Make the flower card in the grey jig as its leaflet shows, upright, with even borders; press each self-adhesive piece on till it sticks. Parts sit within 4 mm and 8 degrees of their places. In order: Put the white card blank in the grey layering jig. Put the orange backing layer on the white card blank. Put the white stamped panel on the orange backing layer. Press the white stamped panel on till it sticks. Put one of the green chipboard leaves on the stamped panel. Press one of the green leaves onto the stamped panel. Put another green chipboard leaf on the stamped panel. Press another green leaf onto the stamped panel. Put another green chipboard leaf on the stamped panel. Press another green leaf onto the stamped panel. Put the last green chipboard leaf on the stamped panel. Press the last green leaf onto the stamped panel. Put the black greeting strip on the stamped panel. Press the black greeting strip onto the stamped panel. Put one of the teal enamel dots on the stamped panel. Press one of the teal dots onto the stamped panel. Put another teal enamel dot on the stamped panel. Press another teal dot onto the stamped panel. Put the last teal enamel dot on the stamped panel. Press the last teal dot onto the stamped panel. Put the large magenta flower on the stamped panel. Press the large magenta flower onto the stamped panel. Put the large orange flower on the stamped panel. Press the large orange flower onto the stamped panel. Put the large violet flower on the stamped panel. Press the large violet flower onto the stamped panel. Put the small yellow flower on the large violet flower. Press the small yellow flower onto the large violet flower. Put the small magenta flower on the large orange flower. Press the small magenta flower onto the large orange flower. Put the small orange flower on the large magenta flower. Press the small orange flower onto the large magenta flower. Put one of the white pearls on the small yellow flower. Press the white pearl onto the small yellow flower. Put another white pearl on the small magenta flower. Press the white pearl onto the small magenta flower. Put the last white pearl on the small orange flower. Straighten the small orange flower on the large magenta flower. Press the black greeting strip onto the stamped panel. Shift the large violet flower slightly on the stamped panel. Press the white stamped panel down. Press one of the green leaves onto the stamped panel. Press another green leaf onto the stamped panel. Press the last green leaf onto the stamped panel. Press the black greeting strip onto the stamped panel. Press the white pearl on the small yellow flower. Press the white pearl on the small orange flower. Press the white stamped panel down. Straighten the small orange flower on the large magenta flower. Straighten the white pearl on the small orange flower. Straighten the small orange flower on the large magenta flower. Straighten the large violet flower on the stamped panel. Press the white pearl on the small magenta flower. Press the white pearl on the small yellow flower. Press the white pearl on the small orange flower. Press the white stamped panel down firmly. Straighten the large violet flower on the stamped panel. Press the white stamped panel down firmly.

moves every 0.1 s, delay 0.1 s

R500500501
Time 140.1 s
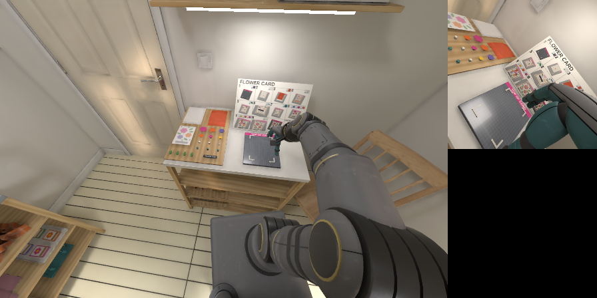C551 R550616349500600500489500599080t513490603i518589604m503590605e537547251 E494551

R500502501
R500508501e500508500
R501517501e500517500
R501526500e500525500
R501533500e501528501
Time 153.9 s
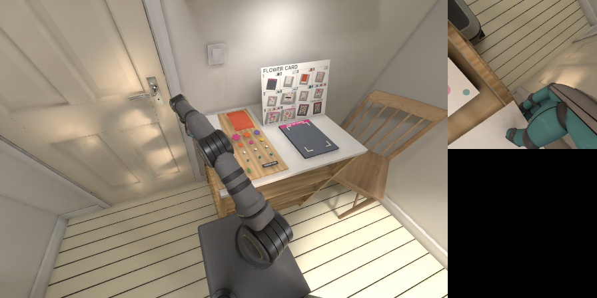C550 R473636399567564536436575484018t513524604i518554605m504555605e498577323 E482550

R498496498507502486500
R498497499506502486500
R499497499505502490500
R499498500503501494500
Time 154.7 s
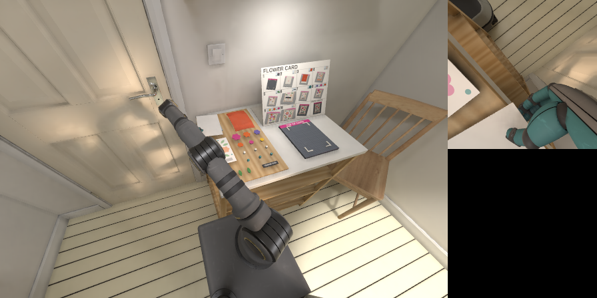C550 R473634399579548539451587493016t513525604i518553605m504554605e492583321 E482550

Rt500504500i500495500m500495500
Rt500504500i500495500m500495500
Rt500504500i500495500m500495500
Rt499504500i500494500m500495500
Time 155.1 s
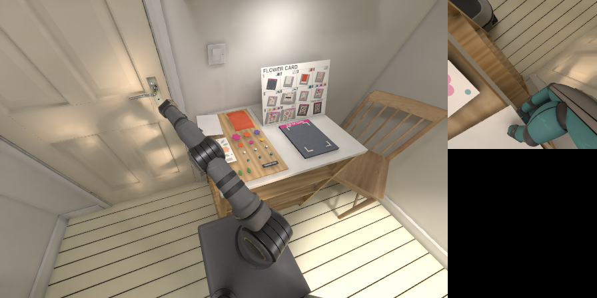C550 R473634399579547539451587493005t513530604i518547606m504548605e492583321 E482550

Rt499504500m500495500
Rt500504500m500498500
Rt501507498i499495498m500498499
Rt502514494i499490495m500496497
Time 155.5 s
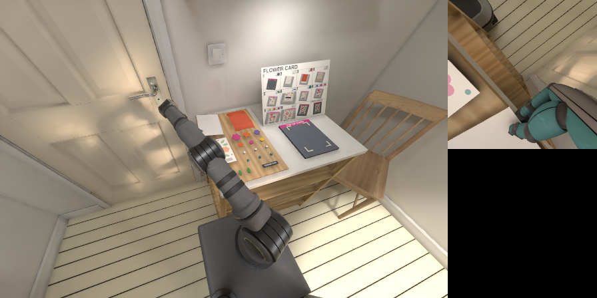C550 R473634399579547539451587493000t513532605i518544606m503545606e492583321 E482550

Rt503520491i499487494m500494496
hold
Ri498487495m501493497
hold
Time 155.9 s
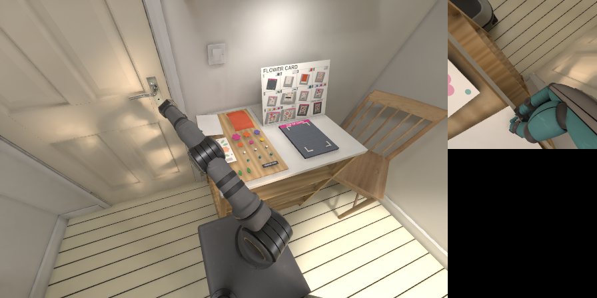C550 R473634399579547539451587493000t513534604i521541605m503544605e492583321 E482550

Ri496487494
hold
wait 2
R502500500
hold
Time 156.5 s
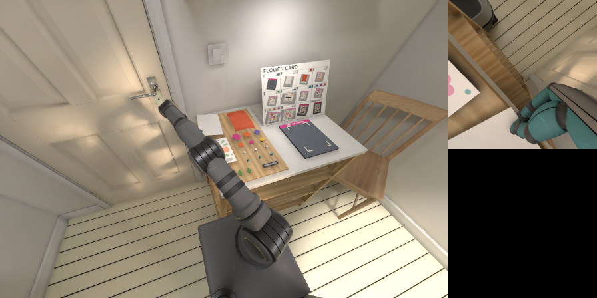C550 R473634399579547539451587493000t512533604i515542605m504543605e492583321 E482550

hold
hold
hold
R501493499
R502485498
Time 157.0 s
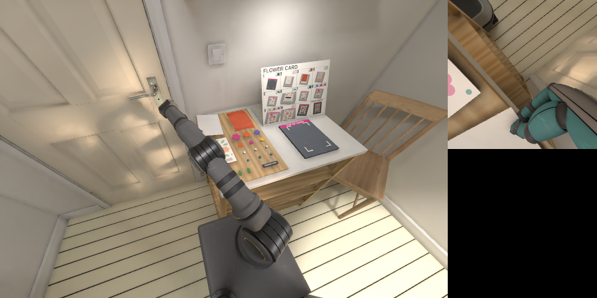C550 R473635399579547539451587493000t512533604i515542605m504543605e492583321 E482550

R502479497t505520491
R502475496
R502469494
R503464492
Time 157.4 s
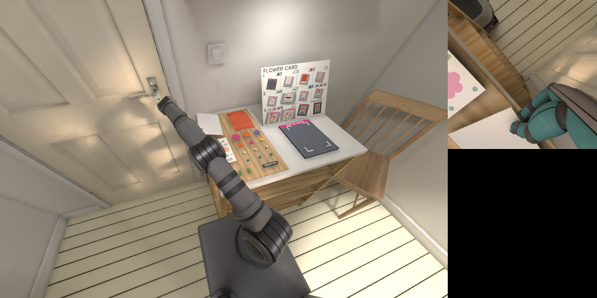C550 R473629398579548539451587493000t512534604i515542605m504543605e493580320 E482550

R503460490
R503460489
R503470492
hold
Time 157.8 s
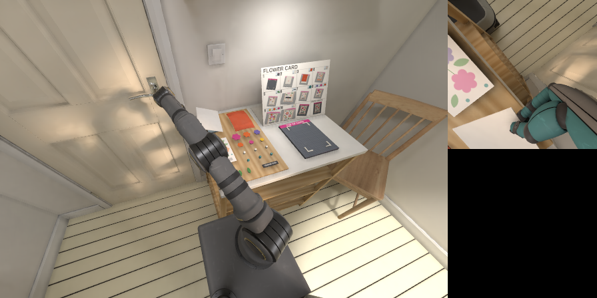C550 R474618395579548539451587493000t512534604i515542605m504543605e494576318 E482550

hold
R501497500
hold
hold
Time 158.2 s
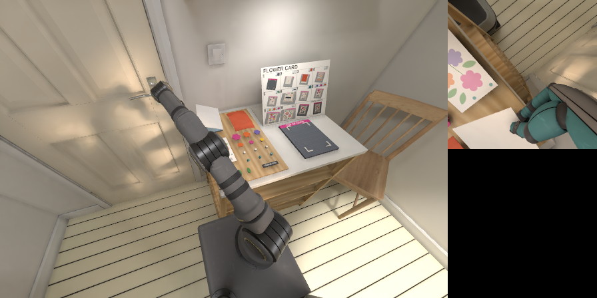C550 R474614394579548539451587493000t512534604i515542605m504543605e494574317 E482550

R521499493
R542499486
R560499479
R567500476
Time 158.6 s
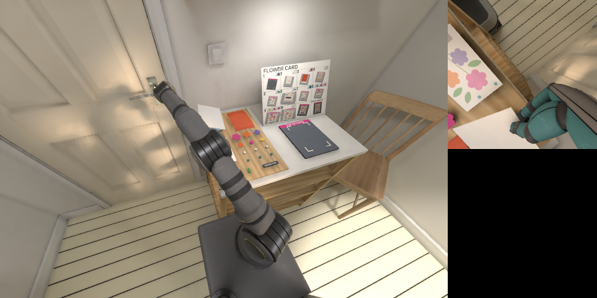C550 R477613393579547539451587493000t512534604i515542605m504543605e497568314 E482550

R569501475
R569501475
R569501475
R569501475
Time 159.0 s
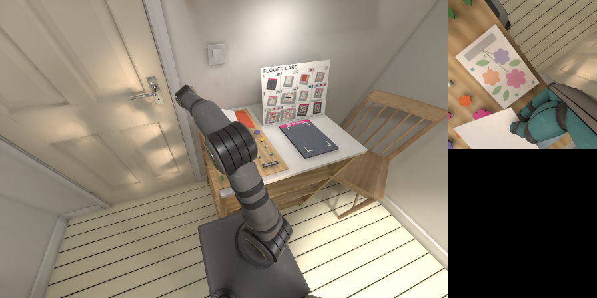C550 R500613385579547539451587493000t512534604i515542605m504543605e509553303 E482550

R569501476
R569500477
R569501479499500500500
R569501482
